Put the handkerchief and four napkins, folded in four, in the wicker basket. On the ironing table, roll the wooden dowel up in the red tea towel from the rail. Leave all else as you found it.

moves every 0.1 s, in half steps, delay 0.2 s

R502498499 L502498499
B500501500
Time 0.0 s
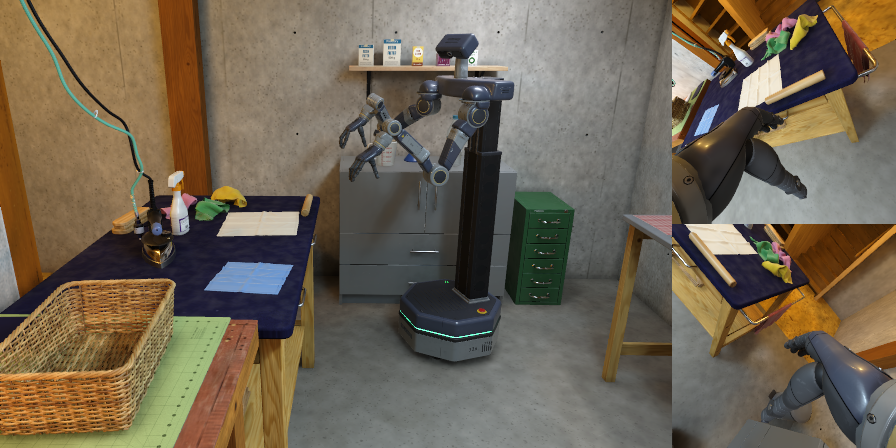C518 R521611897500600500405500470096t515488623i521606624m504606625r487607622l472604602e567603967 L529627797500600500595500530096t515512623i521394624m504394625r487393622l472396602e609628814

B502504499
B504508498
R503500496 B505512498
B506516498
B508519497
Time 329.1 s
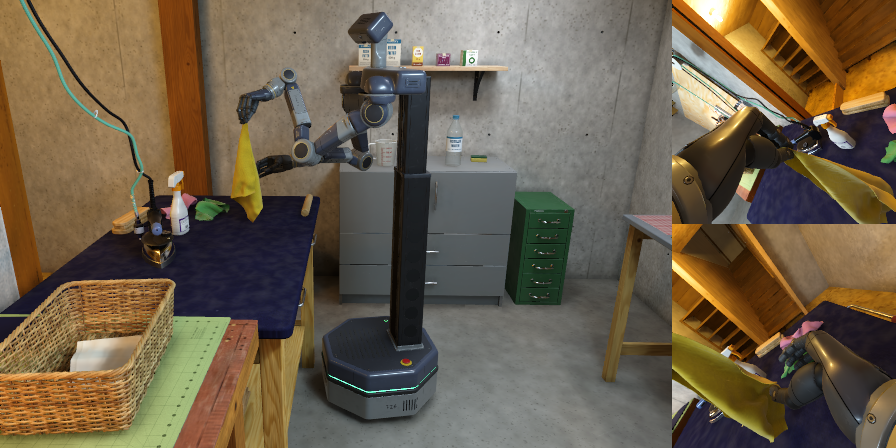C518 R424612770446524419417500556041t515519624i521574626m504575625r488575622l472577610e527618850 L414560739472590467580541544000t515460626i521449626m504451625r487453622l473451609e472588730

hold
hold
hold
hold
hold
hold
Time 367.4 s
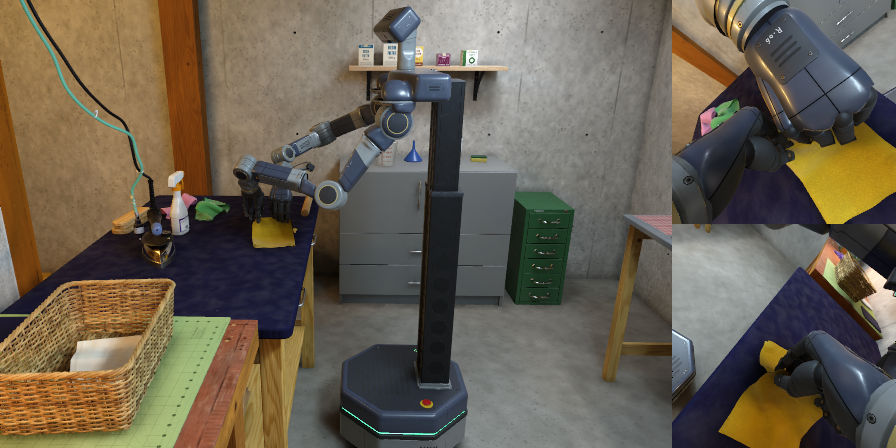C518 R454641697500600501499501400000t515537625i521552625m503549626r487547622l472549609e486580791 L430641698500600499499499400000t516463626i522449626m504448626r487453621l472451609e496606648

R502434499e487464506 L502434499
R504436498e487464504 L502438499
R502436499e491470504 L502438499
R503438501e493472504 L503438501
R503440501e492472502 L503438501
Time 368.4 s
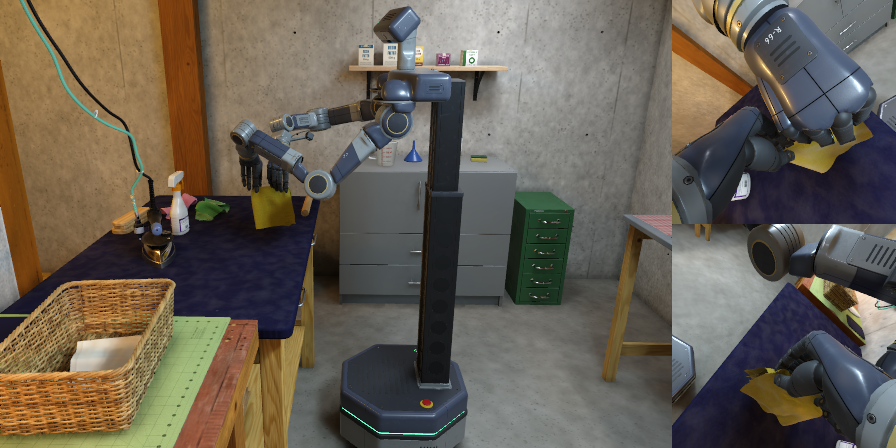C518 R454610697500600500501500400000t515537625i521552625m503549626r487547622l472549609e482563793 L429610698500600499501499400000t516463626i522449626m504448626r487453621l472451609e486596648

R478446515500490500500 L479446508500490500500
R473446518500490500500 L474448511500490500500
R468446520500490500500 L469448513500490500500
R464448522500490500500e490472485 L465446515500490500500
R461450524500490500500e488466481 L461448515501490502500
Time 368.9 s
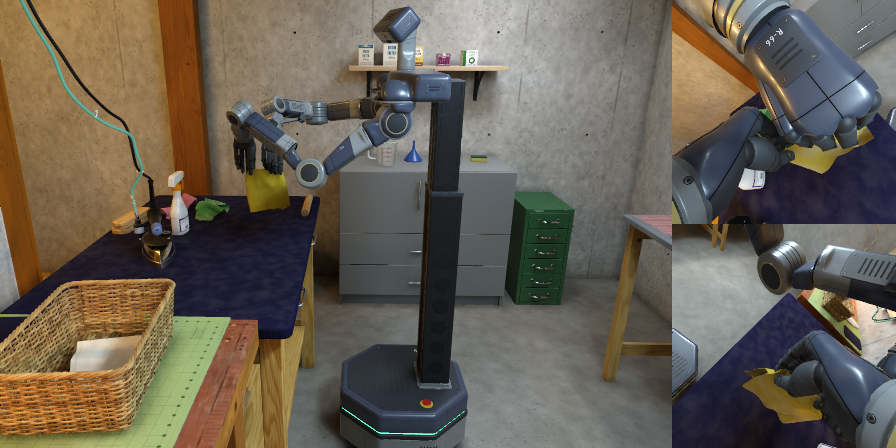C518 R448596700500600500510500401000t515538625i521552625m503549626r487547622l472549609e480558791 L424596700500600499510499400000t516463626i522449626m504448626r487453621l472451609e480588650

R456450528500490500500 L457450517501490502500
R452450530500490500500 L454450516498490501500
R451452531501490502500 L452450519498490501500
R447454533501490502500 L450452520501490502500
R451456531502492499500 L452456519501490502500
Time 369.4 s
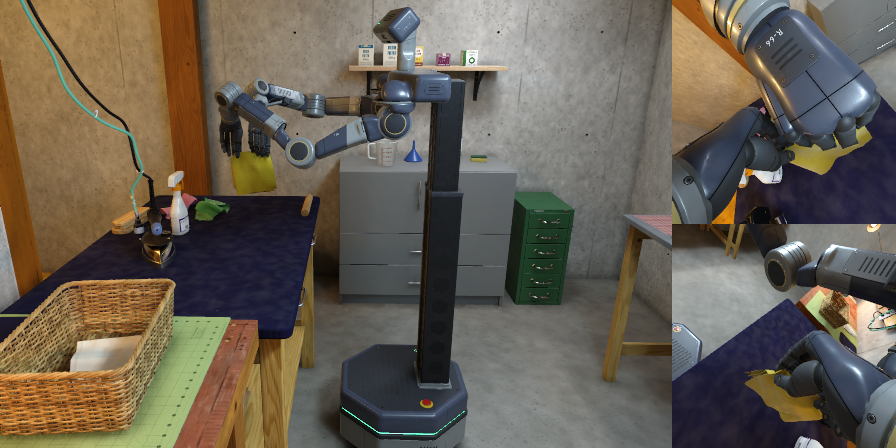C518 R434581708500600500521500402000t515538625i521552625m503549626r487547622l472549609e477549785 L410581705501600498520498402000t516463626i522449626m504448626r487453621l472451609e472567657

R471472519502494499500 L471474510
hold
hold
hold
hold
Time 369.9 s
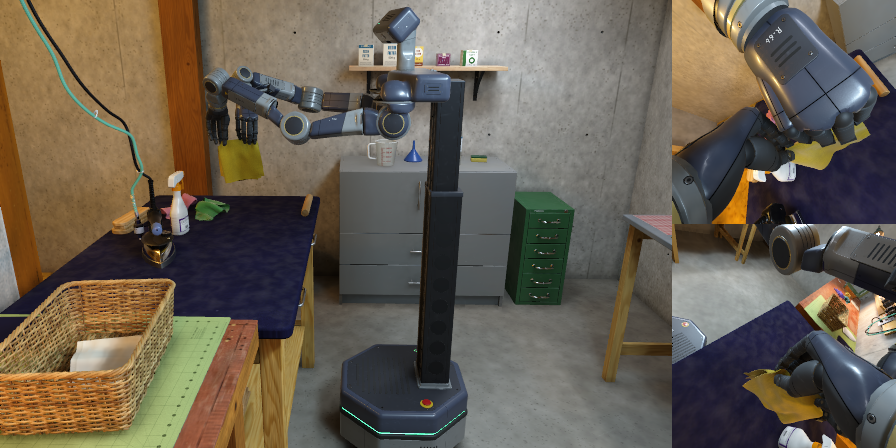C518 R425574714500600501527500404000t515538625i521552625m503549626r487547622l472549609e475544779 L401573708501600498525498403000t516463626i522449626m504448626r487453621l472451609e470556661

hold
hold
hold
hold
L506498499
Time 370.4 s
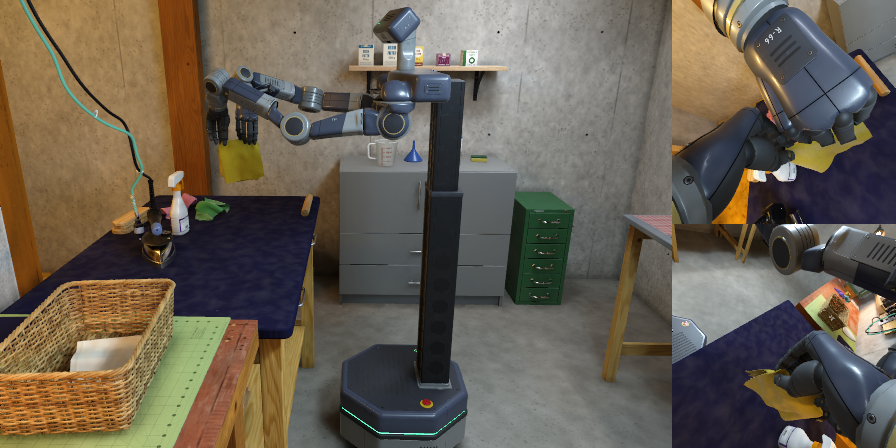C518 R425574714500600501526501404000t515538625i521552625m503549626r487547622l472549609e475544779 L401574708500600499525499403000t516463626i522449626m504448626r487453621l472451609e470556661

hold
L504500500
B500503500
B500509500
B499516499
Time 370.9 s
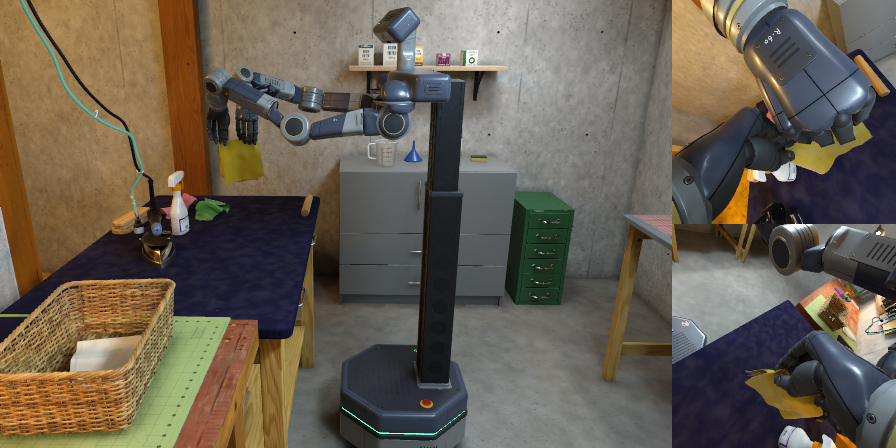C518 R425574714500600501526501404000t515538625i521552625m503549626r487547622l472549609e475544779 L402574708500600499526499403000t516463626i522449626m504448626r487453621l472451609e470556661

B499522499
B499528498
B499534498
B499539498
B499544498
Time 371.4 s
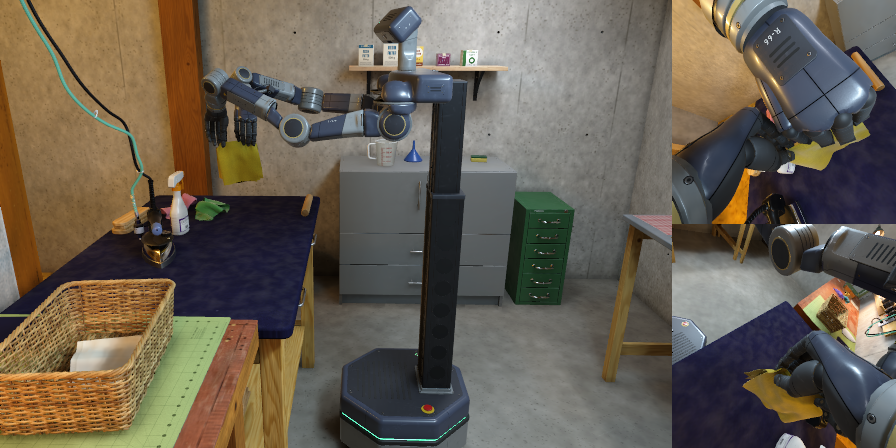C518 R426574705500600501526501403000t515538625i521552625m503549626r487547622l472549609e476544769 L402574699500600498525498403000t516463626i522449626m504448626r487453621l472451609e470556652

B499548497
B498553497
B498557497
B498560497
B498562497
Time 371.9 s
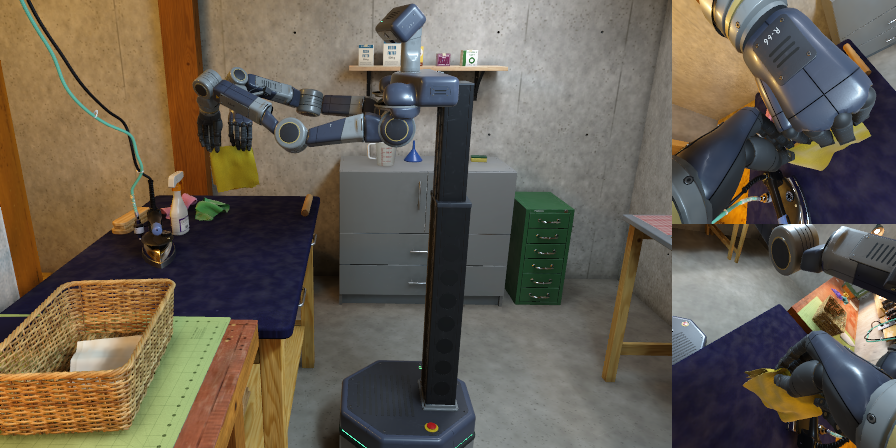C518 R425574678500600501525501403000t515538625i521552625m503549626r487547622l472549609e476544739 L401574673500600498524498403000t516463626i522449626m504448626r487453621l472451609e469556621

B498564496
B498566496
B498568496
B498568497
B498567497
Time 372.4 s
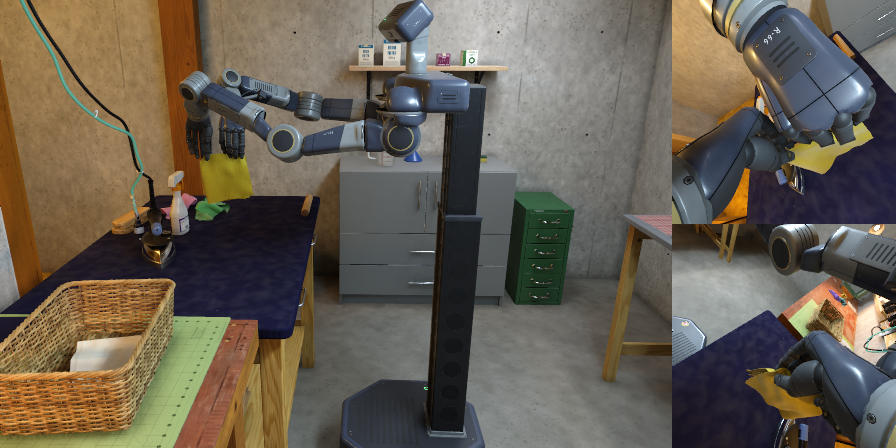C518 R425574647500600501524501403000t515538625i521552625m503549626r487547622l472549609e476544711 L401574642500600498523498403000t516463626i522449626m504448626r487453621l472451609e468556593

B498566496
B498565496
B498564497
B498561497
B498557496
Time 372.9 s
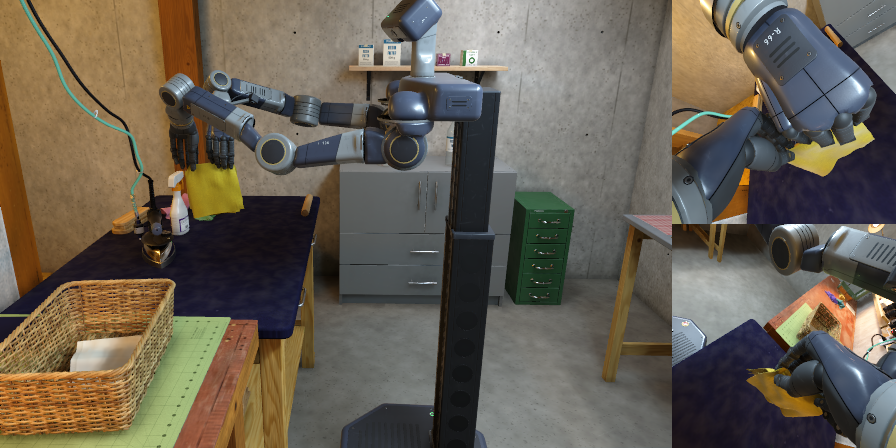C518 R424574611500600501522501403000t515538625i521552625m503549626r487547622l472549609e476544674 L399574606500600499521499402000t516463626i522449626m504448626r487453621l472451609e466556557

B499554497
B499550497
B499545497
B498540498
B499535499
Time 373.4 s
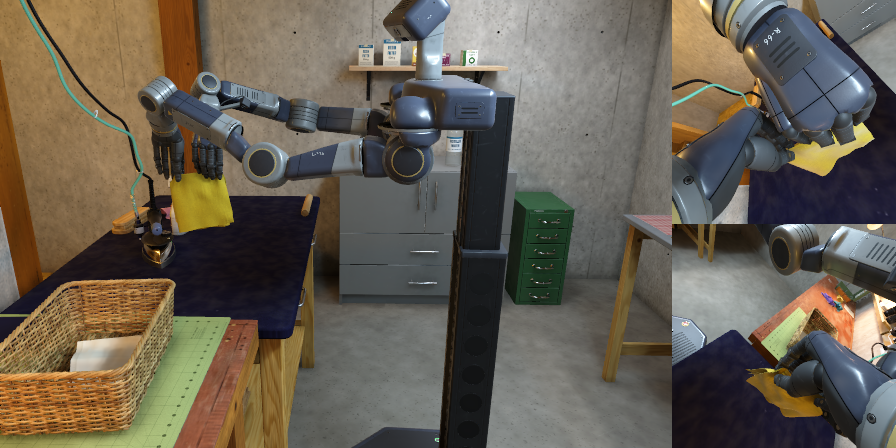C518 R422574578500600501521501402000t515538625i521552625m503549626r487547622l472549609e475544639 L398574574500600499520499402000t516463626i522449626m504448626r487453621l472451609e463556522

B499530498
B499524498
B499517499
B500511500
B500505500
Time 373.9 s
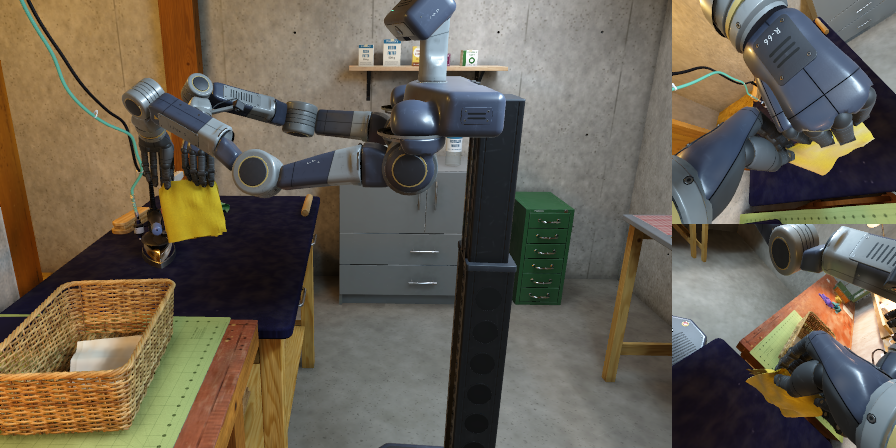C518 R421574562500600501520501402000t515538625i521552625m503549626r487547622l472549609e475544624 L397574558500600499519499402000t516463626i522449626m504448626r487453621l472451609e462556507

B501505499
B502512497
B504522495
B506532494
B508541493
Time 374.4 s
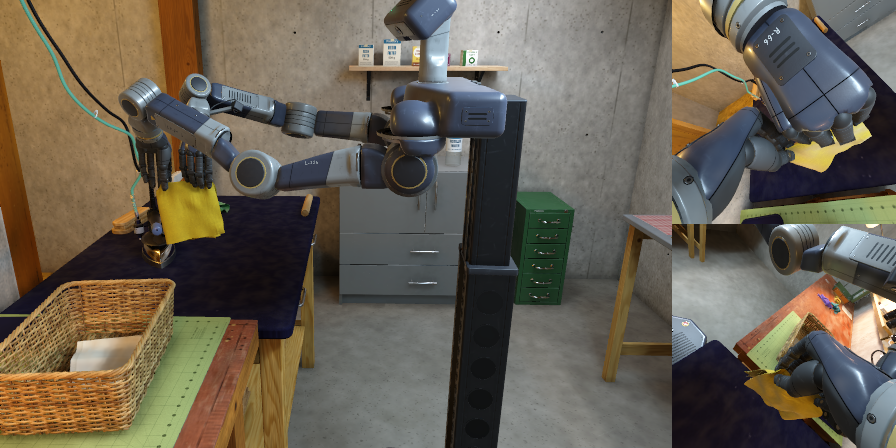C518 R421574560500600500520500402000t515538625i521552625m503549626r487547622l472549609e474544621 L397574557500600498519498402000t516463626i522449626m504448626r487453621l472451609e461556504

B509548491
B510553489
B511557488
B512560488
B512562488
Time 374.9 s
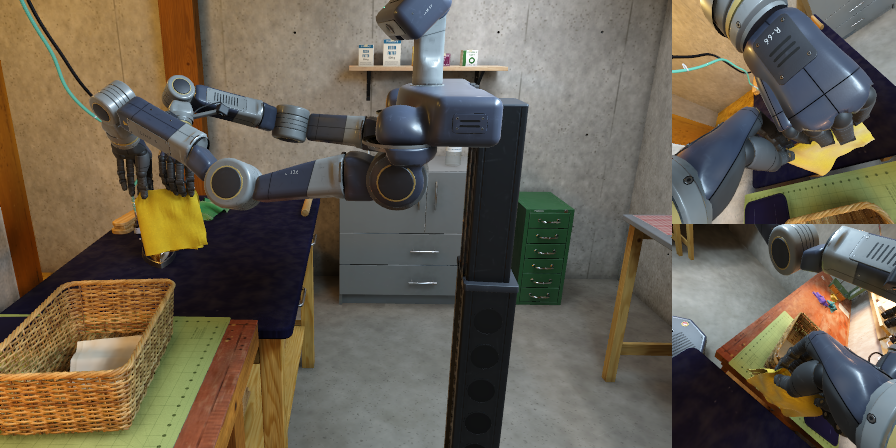C518 R413574538500600501516501401000t515538625i521552625m503549626r487547622l472549609e469544595 L389574535500600499515499401000t516463626i522449626m504448626r487453621l472451609e451556479

B512561488
B512559488
B511556489
B509551489
B508544491
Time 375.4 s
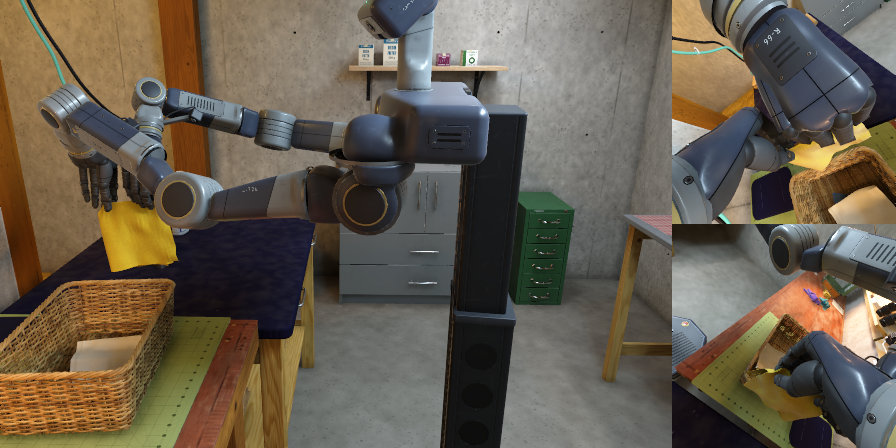C518 R402574512501600501512501401000t515538625i521552625m503549626r487547622l472549609e461544567 L378574510500600499511499401000t516463626i522449626m504448626r487453621l472451609e437556451

B507536493
B506528494
B504519496
B501509498
hold
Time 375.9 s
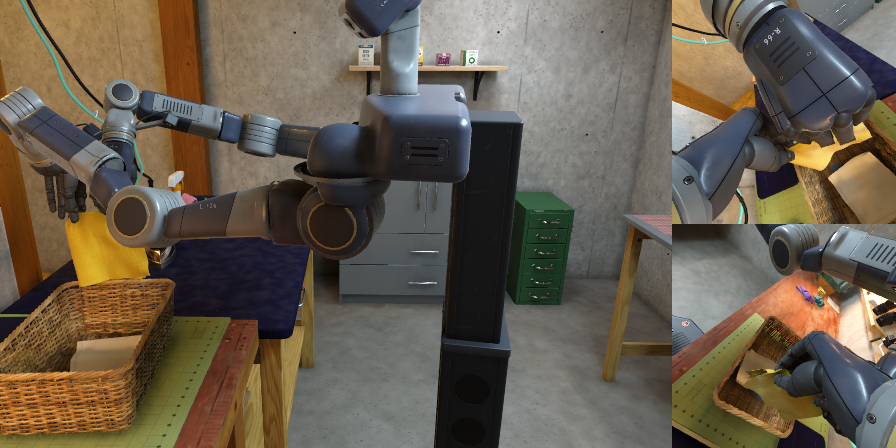C518 R396574496501600501509501400000t515538625i521552625m503549626r487547622l472549609e457544553 L371574495500600499508499400000t516463626i522449626m504448626r487453621l472451609e430556438

hold
hold
hold
R499500494
hold
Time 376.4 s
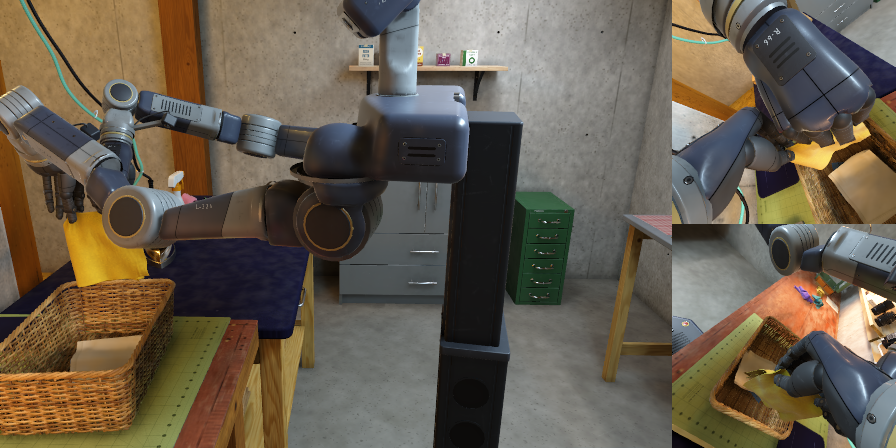C518 R396574496500600501508501400000t515538625i521552625m503549626r487547622l472549609e456544551 L371573495500600498507498400000t516463626i522449626m504448626r487453621l472451609e430556436

hold
hold
hold
hold
hold
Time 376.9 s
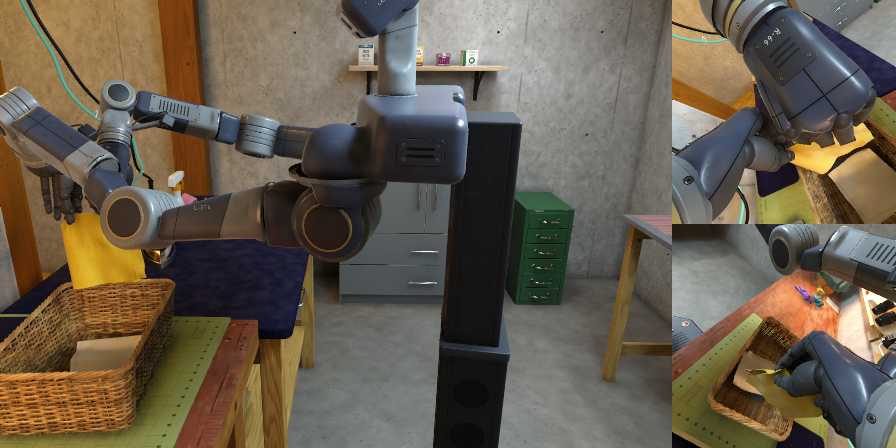C518 R395574495501600501508501400000t515538625i521552625m503549626r487547622l472549609e456544551 L371574494500600499508499400000t516463626i522449626m504448626r487453621l472451609e429556436

hold
hold
hold
hold
hold
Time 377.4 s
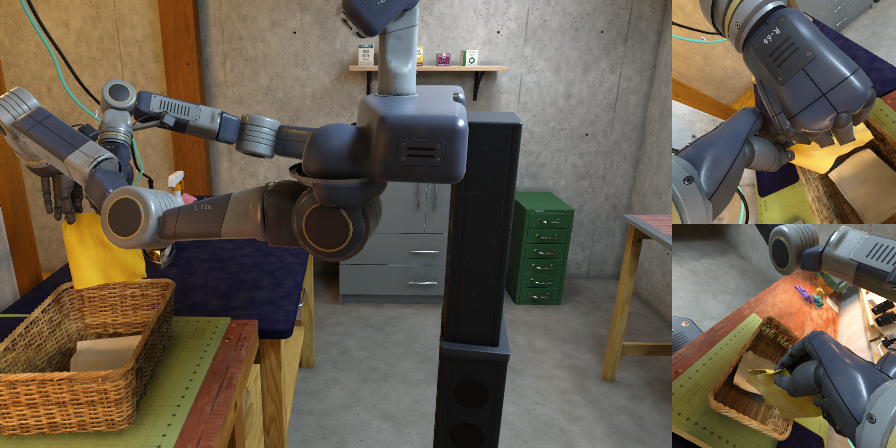C518 R395574495501600501508501400000t515538625i521552625m503549626r487547622l472549609e456544551 L371574495500600499508499400000t516463626i522449626m504448626r487453621l472451609e429556436

hold
R508534498 L508534498
R510570497 L512570496
R510578497 L509580496
R510570497e508536512 L509570496500498500500
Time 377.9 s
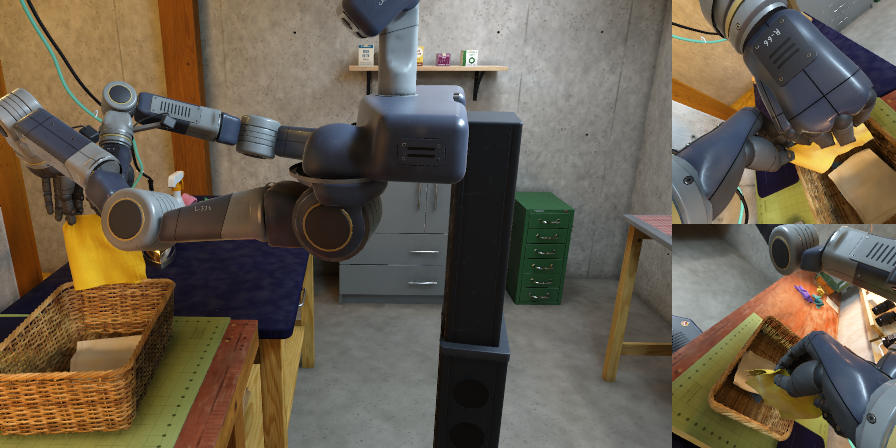C518 R396579495501600501508501400000t515538625i521552625m503549626r487547622l472549609e457549553 L372579494500600498508498400000t516463626i522449626m504448626r487453621l472451609e430563435

R510562497 L510564493
R510556493 L510558493
R508550494499500503500 L508550494
R507544492 L507542492
R505536491 L505536488
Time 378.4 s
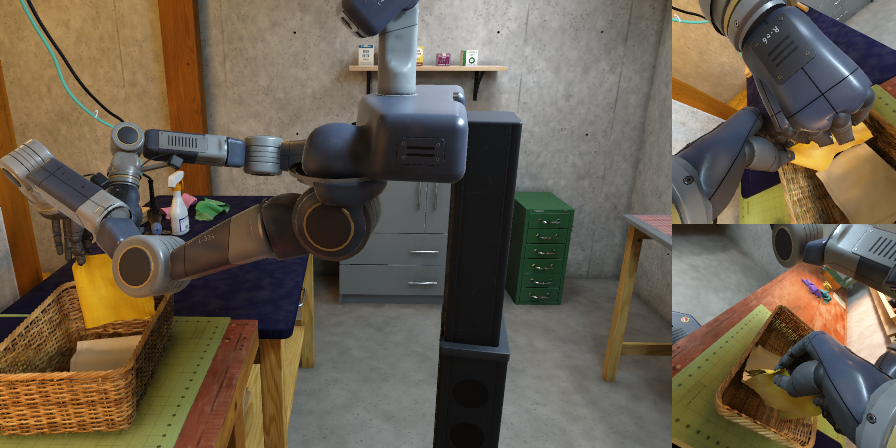C518 R398596495501600501508501400000t515538625i521552625m503549626r487547622l472549609e458557555 L373596493500600498508498400000t516463626i522449626m504448626r487453621l472451609e433575432

R504530485 L504532485
R505526482 L502526481
R505526478e494506487 L503524479
R504526476 L504526476502500499500
R504526476503500501500 L505526473
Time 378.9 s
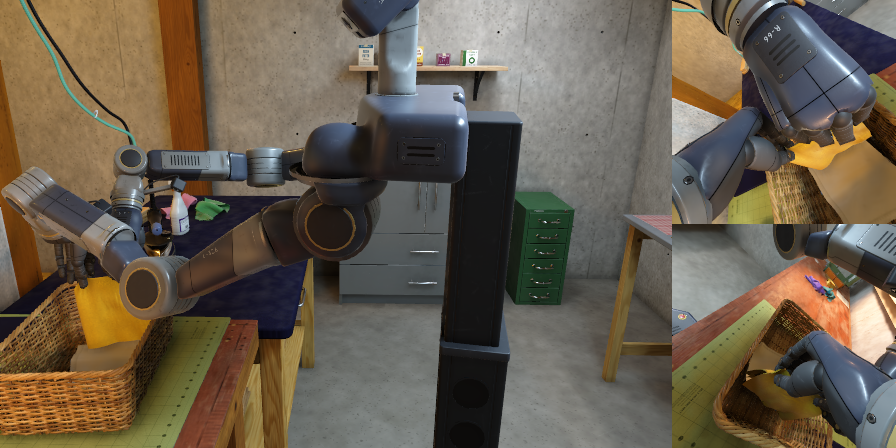C518 R398608491500600500508500400000t515538625i521552625m503549626r487547622l472549609e459564554 L374607490500600499508499400000t516463626i522449626m504448626r487453621l472451609e436583429

R504528471 L506526471503500501500
R505528469503500501500 L506528471503500501500
R505528469503500501500 L505530469503500501500
R505528469503500501500 L504530467
R504528467503500501500 L504528467502500499500
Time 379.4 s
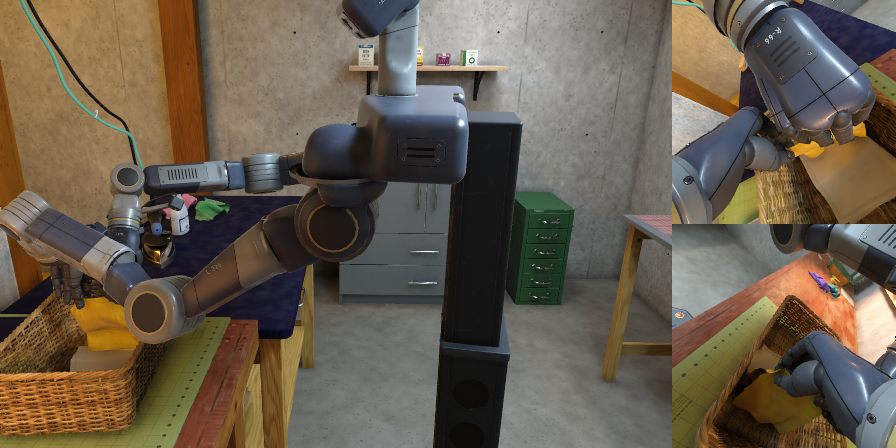C518 R399616483500600503509503400000t515538625i521552625m503549626r487547622l472549609e457567549 L374616482500600501509501400000t516463626i522449626m504448626r487453621l472451609e439590424

R504528467503500501500 L504526467504500500500
R505526469503500501500 L505526469
R506524471 L506524471
R505522473503500501500 L504522471502500499500
R505522473e490500471 L504524471
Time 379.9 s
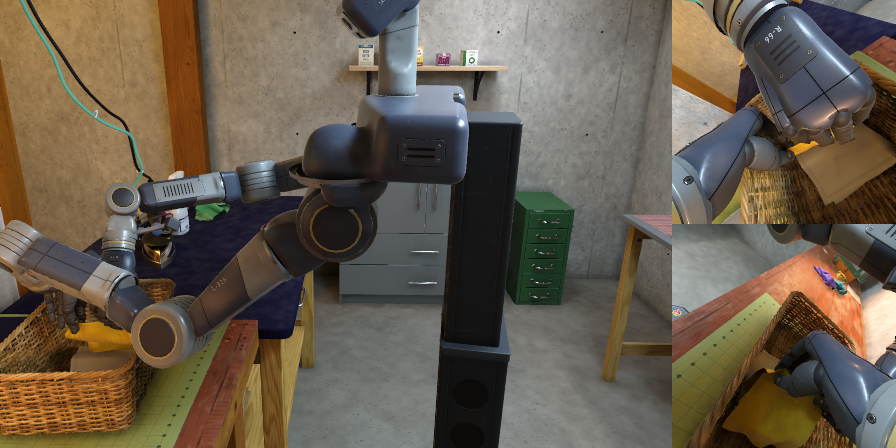C518 R399624474499600505509505401000t515538625i521552625m503549626r487547622l472549609e456570542 L375624473500600503508503400000t516463626i522449626m504449626r487453621l472451609e443595419

R505522473503500501500 L505522473503500501500
R505520473503500501500 L503520474
R506520475503500501500 L504520476503500501500
R504520476503500501500 L504520476
R504518476 L504520476503500501500
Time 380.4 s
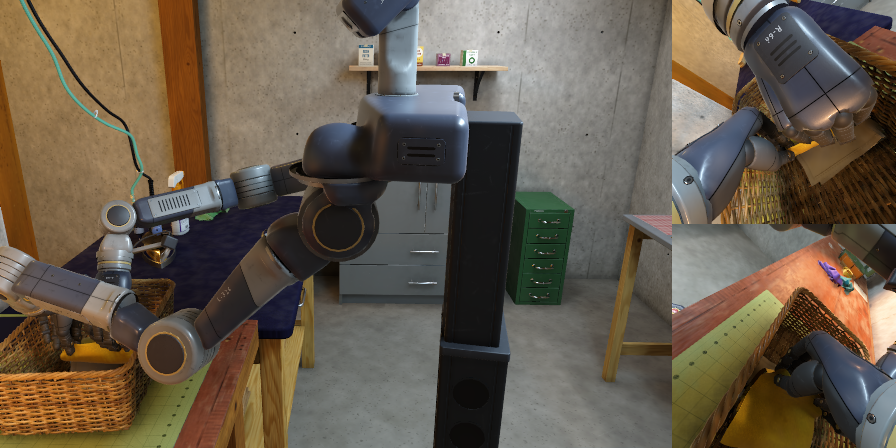C518 R399630467499600508509508401000t515538625i521552625m503549626r487547622l472549609e454570536 L375630466500600505508505400000t516463626i522449626m504449626r487453621l472451609e445598416

R505518478502500499500 L504518476504500500500
R505518478503500501500 L504516476
R505514478503500501500 L505514479
R503506487 L504508489
R504500498 L503502496500500500500
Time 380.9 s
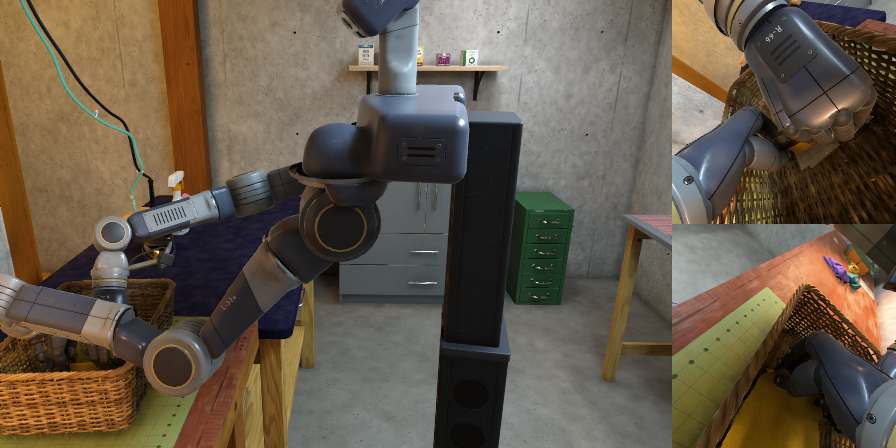C518 R400636460499599511509511401000t515538625i521552625m503549626r487547622l472549609e453572528 L375636459500600509508509401000t516463626i522449626m504449626r487453621l472451609e448601412

R504498503 L503498501
hold
hold
hold
L502496504
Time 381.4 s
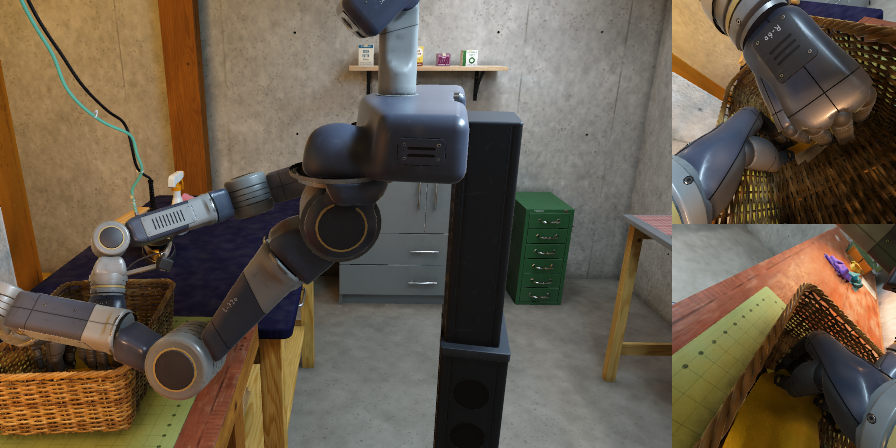C518 R400637459499599511509511401000t515538625i521552625m503549626r487547622l472549609e453572527 L375637457500600509508509401000t516463626i522449626m504449626r487453621l472451609e448601412

R504498503
hold
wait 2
Rt501515495i500493498m501497498r500501500l500502500 L503500501t501483494i498509497m500504498r500498500l500498500
R504500500t501510497i500497499m501500499r500504500l500504500 L503502501t500488496i499505498m500502498r500496500l500496500
R505500497498500501500t500495499i500509500m501513499r500514500l499514501 L503500496498500501500t500502498i499490501m500491499r500488500l499486500
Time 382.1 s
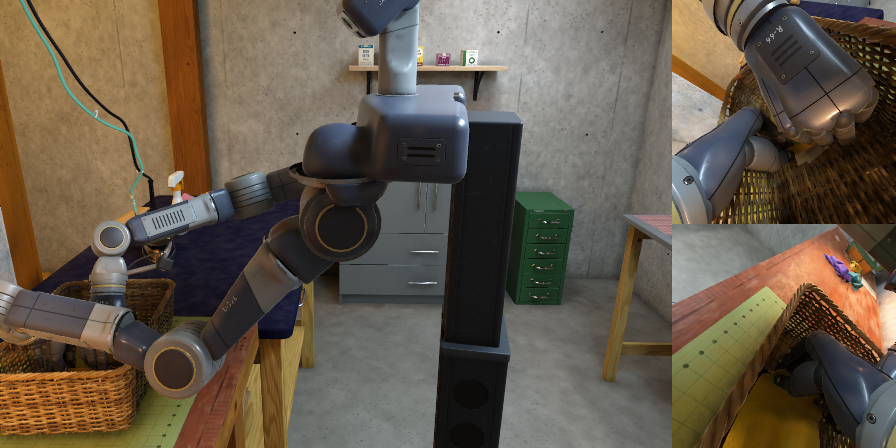C518 R400636459499599511509511401000t515538625i521552625m503549626r487547622l472549609e453572527 L375636458500600509508509401000t516463626i522449626m504449626r487453621l472451609e448601412

R504498494496500500500t500499500i500504500m501506500r500509500l500507500 L505498491496500500500t500498499i500496500m500497500r500493500l499495500
R503496487493500499500t500490500i500513500m501514500r501509499l500510500 L505494487494500501500t500507499i500485500m500489500r500490500l500492500
R505494482493500499500t500496500i500504500m500504500r500504500l501505499 L504492485494500501500t500503500i500492500m500498500r500497500l501498500
R504492485494500501500t500490500i500510500m500510500r500511500l500509500 L504492485495500498500t500510500i500488499m500491500r500490500l500491500
R505492491496500500500t500497500i500502500m500502500r500505500l500505500 L504490489495500498500t500501500i500499499m500499500r500497500l500496500
